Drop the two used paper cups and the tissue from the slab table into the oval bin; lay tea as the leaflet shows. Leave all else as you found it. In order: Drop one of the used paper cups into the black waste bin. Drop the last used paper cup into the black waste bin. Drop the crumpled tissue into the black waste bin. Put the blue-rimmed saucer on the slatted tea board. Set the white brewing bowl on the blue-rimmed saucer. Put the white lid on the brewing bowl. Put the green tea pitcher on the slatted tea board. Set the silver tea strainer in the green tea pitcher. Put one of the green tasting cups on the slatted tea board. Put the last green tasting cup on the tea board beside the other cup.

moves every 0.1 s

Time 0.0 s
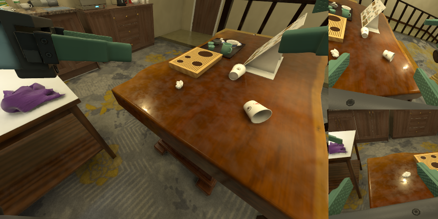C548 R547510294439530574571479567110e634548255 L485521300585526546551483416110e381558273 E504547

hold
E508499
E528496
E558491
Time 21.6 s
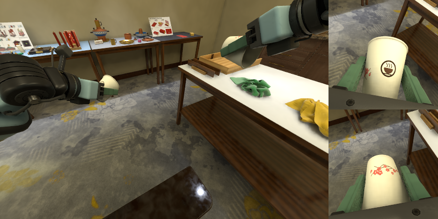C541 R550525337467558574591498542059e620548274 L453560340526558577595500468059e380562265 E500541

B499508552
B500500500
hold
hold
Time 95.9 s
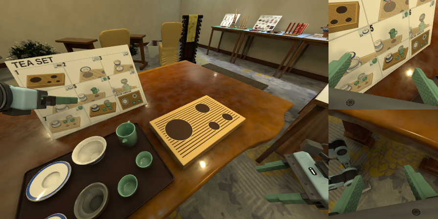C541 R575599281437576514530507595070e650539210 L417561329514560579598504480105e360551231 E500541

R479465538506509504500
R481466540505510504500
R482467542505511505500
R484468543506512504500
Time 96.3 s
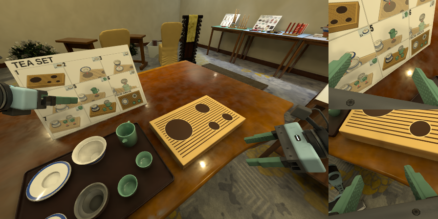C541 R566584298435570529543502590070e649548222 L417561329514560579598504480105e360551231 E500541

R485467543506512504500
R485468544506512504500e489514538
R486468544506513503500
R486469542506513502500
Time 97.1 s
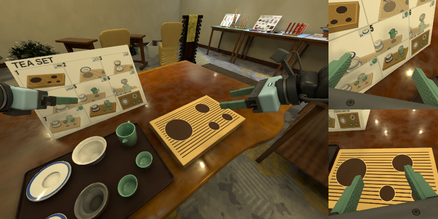C541 R556561329444560558568494573070e639558250 L417561329514560579598504480105e360551231 E500541

R500500500
hold
hold
hold
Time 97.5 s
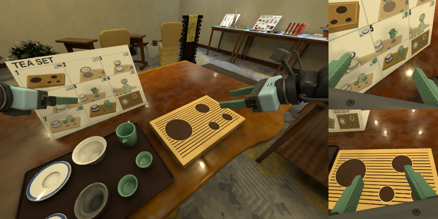C541 R556561329444559558568494573070e639558250 L417561329514560579598504480105e360551231 E500541

B498502503
B491506510
B480512520
B470518531
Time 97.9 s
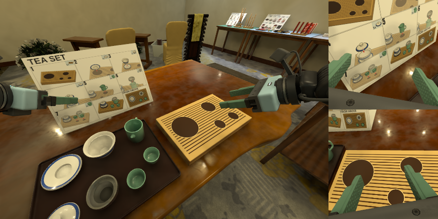C542 R556561329444559558568494573070e641557249 L417561329513561578598504480105e361551234 E500541

B462523540
B455527547
B450529552
B447531555
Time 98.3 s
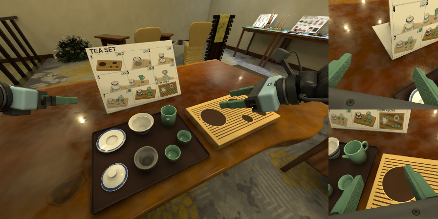C542 R556561329444559558568494573070e642558250 L417561329514560579598504480105e363551237 E500541

B446531556
B447530555
B451528551
B457525545
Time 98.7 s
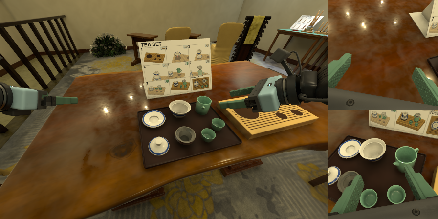C541 R556560329444559558568493573070e642558250 L417561329514560579598504480105e362551236 E500541

B465521537
B474516528
B483511519
B493505508
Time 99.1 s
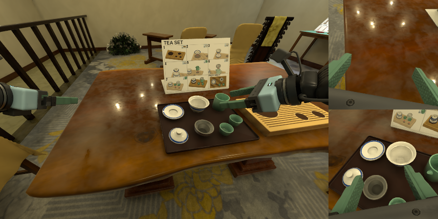C541 R556560329444559558569493573070e640558250 L417561329514560579598504480105e361551233 E500541

hold
hold
B499500501 E493500
E471497
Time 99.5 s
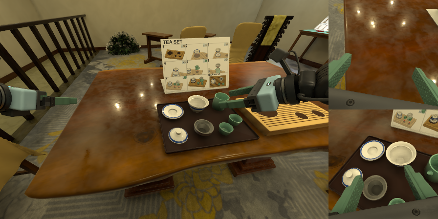C541 R554561330443559557567494574070e639558252 L415561327512560579598504481105e360551229 E499541

E439494
E410491
E396489
E402490
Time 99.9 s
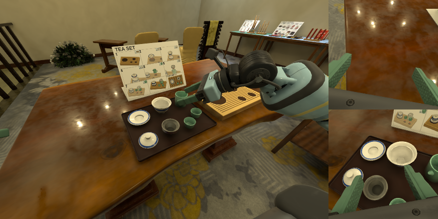C539 R514561341426559532536494593070e621558299 L385562288483560578598504519105e369551176 E478539

E428492
hold
hold
hold
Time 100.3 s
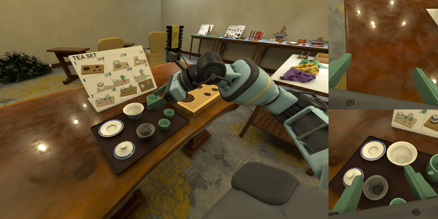C538 R492562341422559518518494598070e605559320 L376562265468560573593504537105e381552152 E467538

hold
hold
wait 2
R495498497496499500540
R489496493491499499500
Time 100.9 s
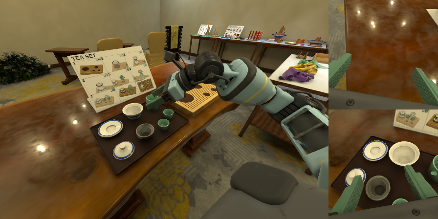C538 R490561340421560514516498599078e604559321 L376562264468560573593504537105e381552151 E467538

R482494489487498499500
R478492485485497498500
R477491484484499496500
R477491484483501494500
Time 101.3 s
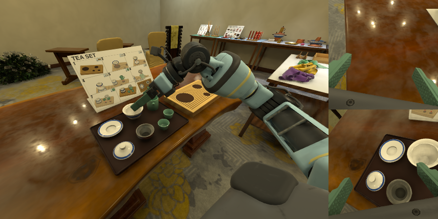C538 R481558333424565498515521597110e591559326 L376562264468560573593504537105e382552151 E467538

R478492485484503492500
R479494487486505491500
R480496489489508490500
R481498490491510489500
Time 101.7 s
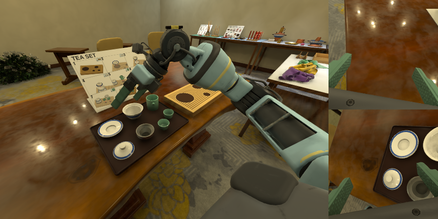C538 R471555328433574490528537589110e575555330 L376562264468560573593504537105e382552151 E467538

R483499491492511489500
R484500493493512489500
R484501494495514489500
R484502495497514489500
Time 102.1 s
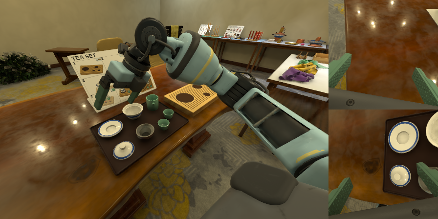C538 R464556324445584494551538577110e562549331 L376562264468560573593504537105e382552151 E467538

R486503496499515490500
R487504496501515491500
R487505498502515492500
R488507499504516492500
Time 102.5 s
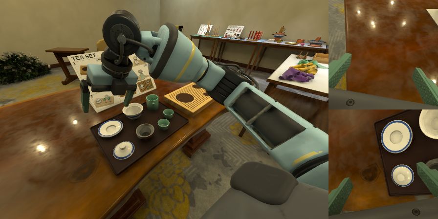C538 R458558323458590506572529563110e551543330 L376562264468560573593504537105e382552151 E467538

R489508500506516493500e480486495
R489508501507515494500
R489509502508515496500
R489509503510514497500
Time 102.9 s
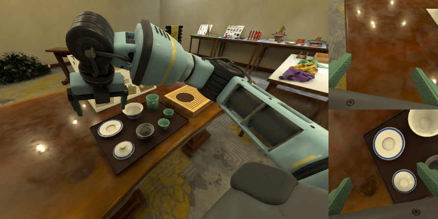C538 R453561324469592525587516547110e542537327 L376561264468560573593504537105e382552151 E467538

R490511504512513498500
R491513505513512499500
R491514506514511500500
R492515507515510501500
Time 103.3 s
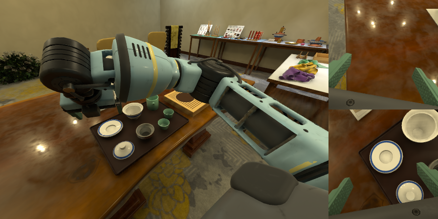C538 R449567326477585548594507532110e534536324 L376561264468560573593504537105e382552151 E467538

R493516507516508501500
R493517508517506501500
R493518509518504501500
R494520509517503501500
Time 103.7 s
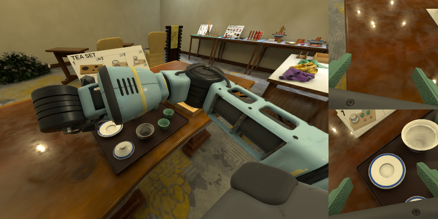C538 R446575330481569570597501525110e528538322 L376561264468560573593504537105e382552151 E467538

R496528511511502501500
R496535512505500500500
R497535511
R498527508
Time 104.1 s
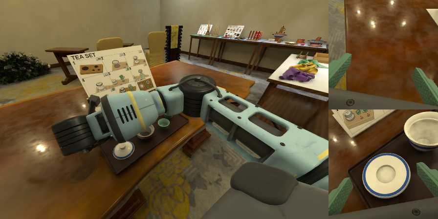C538 R444589334482563575597500524110e526546321 L376561264468560573593504537105e382552151 E467538

R499515505
hold
hold
hold
R500507503
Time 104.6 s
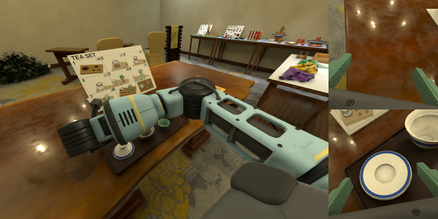C538 R444592335481563575597500524110e526548321 L376561264468560573593504537105e382552151 E467538

R499513507500500501500
R498514510e501504500
R497510511
R497509511
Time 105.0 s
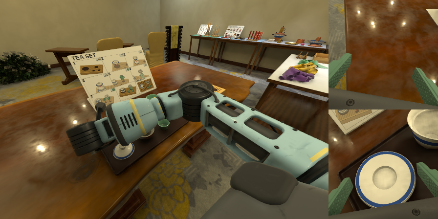C538 R443598340481563575597500524110e526550321 L376562264468560573593504537105e382552151 E467538

R498509510
R499505507
hold
R500500500
R500500500500500500476
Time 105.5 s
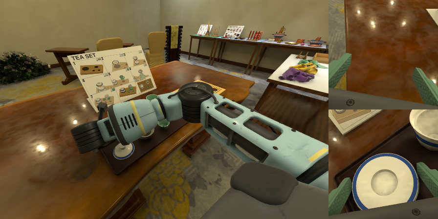C538 R443600342481563575597500524110e526551321 L376562264468560573593504537105e382552151 E467538

hold
hold
hold
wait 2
R498489498
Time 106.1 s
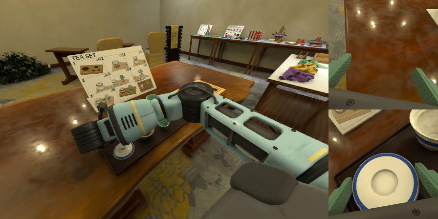C538 R443600342481563575597500524104e526551321 L376562264468560573593504537105e382552151 E467538

R497476496
R496464495
R499460497
R513466504500499500500
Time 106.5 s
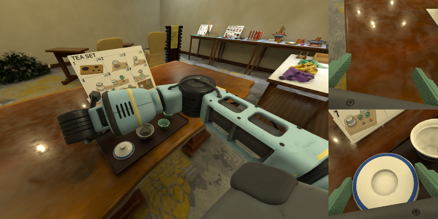C538 R442586341481563575597500524104e526545321 L376562264468560573593504537105e382552151 E467538

R529476513500498500500
R540487520500497500500e543488517
R544495523500497499500
R545498523500497499500
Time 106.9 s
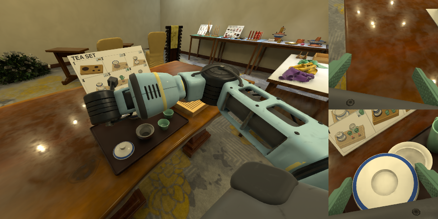C538 R457579348478563575596500528104e543540328 L376562264468560573593504537105e382552151 E467538

R545499523499497500500
R544499523499497500500
R544499523500497500500e552498502
R544499523500497500500
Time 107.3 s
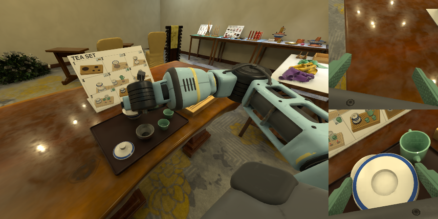C538 R477578358474563573594500533104e567540331 L376562264468560573593504537105e382552151 E467538

R545498523500497500500
R545498523500497500500
R544498523500497500500
R544498522500497500500e548500485
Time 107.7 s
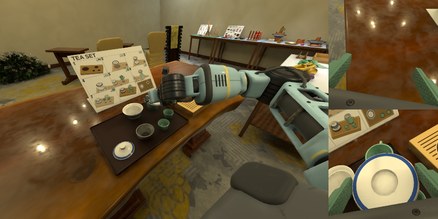C538 R497578369471563572593500538104e590542327 L376562264468560573593504537105e382552151 E467538

R545499523500497500500
R545498523500497500500
R544501522499497500500
R543505522500497500500
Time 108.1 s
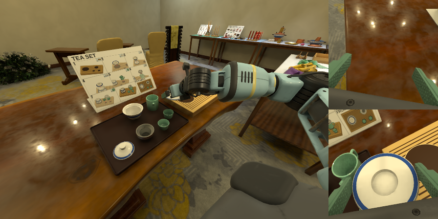C538 R517577379467563570591500542104e609543319 L376562264468560573593504537105e382552151 E467538

R541510521500497500500
R533513516500498500500
R523512512500499500500
R512508506
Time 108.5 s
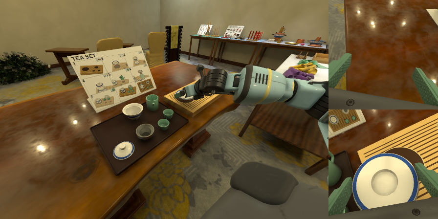C538 R531582386465563569589500545104e618546312 L376562264468560573593504537105e382552151 E467538

hold
hold
hold
hold
R500503512500499500500
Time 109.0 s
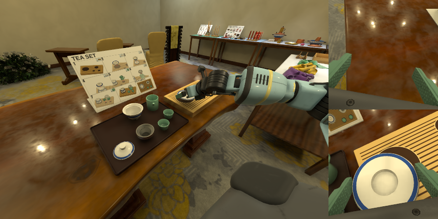C538 R532583387465563569589500545104e619546312 L376562264468560573593504537105e382552151 E467538

R500506524
R501510529e489498509
R501514528
R501515519
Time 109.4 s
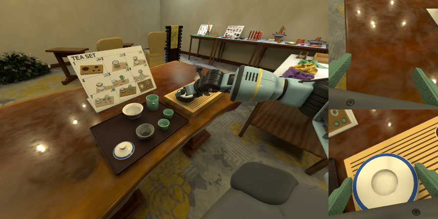C538 R533587398464563569589500546104e614546316 L376562264468560573593504537105e382552151 E467538

R500516508500500500510
R500510502
hold
hold
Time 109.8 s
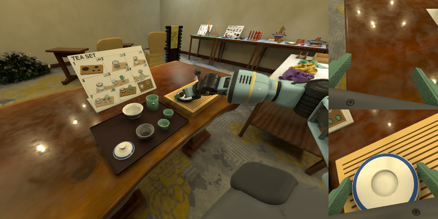C538 R533592400464563569589500546110e613547316 L376562264468560573593504537105e382552151 E467538

hold
hold
R504494493
R507486486
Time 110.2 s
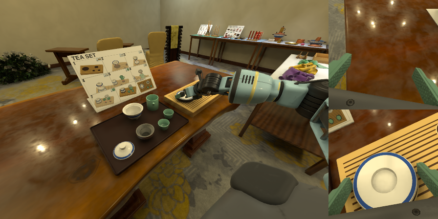C538 R534590398464563569589500546110e614547316 L376562264468560573593504537105e382552151 E467538

R508473482
R506465481500499500500
R492468478501496500500
R475476476501493500500
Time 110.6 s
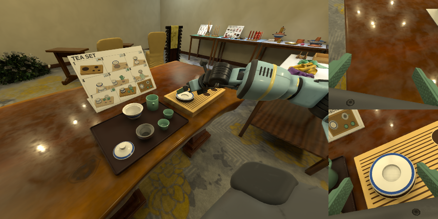C538 R533577389461562568587500550110e619545312 L376562264468560573593504537105e381552151 E467538

R462488476501491501500e489494509
R454496476501490501500e485493512
R452500476501489501500
R452501476501489501500
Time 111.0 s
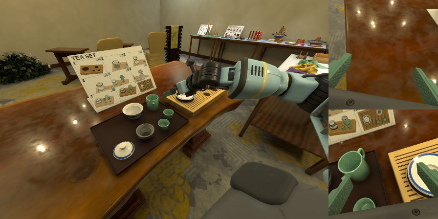C538 R513574378450561562578500562110e613543316 L376562264468560573593504537105e382552151 E467538

R452501476501489501500
R452501475501489501500
R452501476501489502500e473497514
R453501476501490502500e470498514
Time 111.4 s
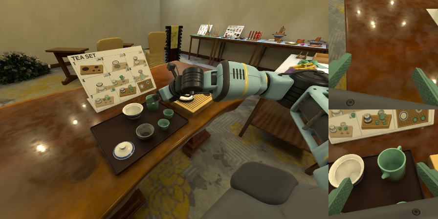C538 R491575368439558554567500574110e602542323 L376562264468560573593504537105e382552151 E467538

R453500476502490501500e470499513
R455501477502489501500e470498511
R463500481501491501500
R474502485500494501500
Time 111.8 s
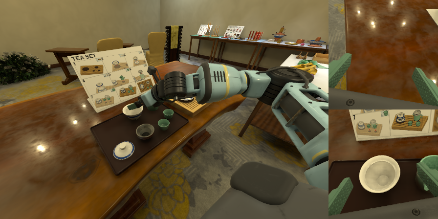C538 R474576358432557546556499583110e589542328 L376562264468560573593504537105e382552151 E467538

R486500492500497501500
hold
hold
hold
R496508503
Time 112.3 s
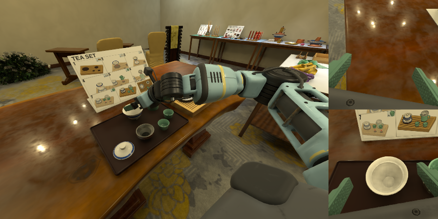C538 R471575357431556545554500584110e586542329 L376562264468560573593504537105e382552151 E467538

R492516506
R490521508
R488523509
R488521508
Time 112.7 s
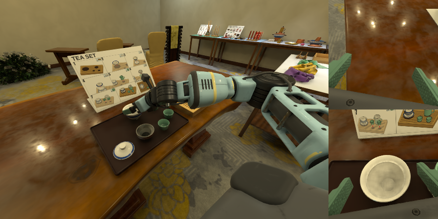C538 R467584360431556545554500584110e581547330 L376562264468560573593504537105e382552151 E467538

R489517507e489505502
R490512507
R492509505
R496506503
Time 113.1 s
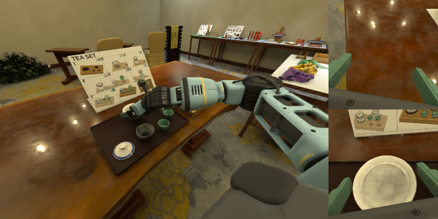C538 R463590363431556545554500584110e577549330 L376562264468560573593504537105e382552151 E467538

R499501501
hold
R500500500500499500468
hold
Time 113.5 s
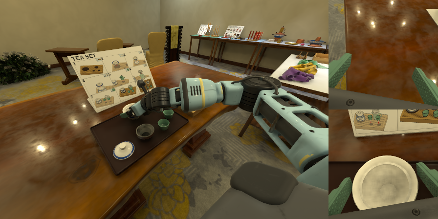C538 R462590363430556545554500584102e576549330 L376562264468560573593504537105e382552151 E467538

R500500500
hold
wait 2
R500489500
R502477501500501500500
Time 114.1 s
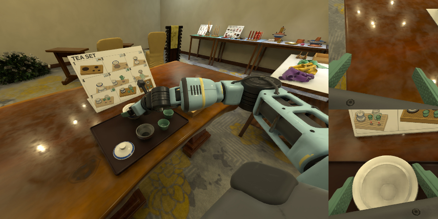C538 R462589363430556544554500584096e576549330 L376562264468560573593504537105e382552151 E467538

R508466503500502500500
R515462505500503500500e512481498
R526465508500506500500e519482496
R536473512500508500500e528487493
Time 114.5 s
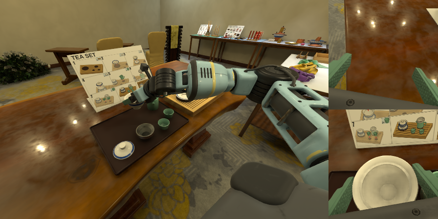C538 R469573365433556548558500581096e582540329 L376562264468560573593504537105e382552151 E467538

R543483515500509500500e532493491
R546492516500510500500e532499490
R548496517500511500500e534501488
R548497516500511500500
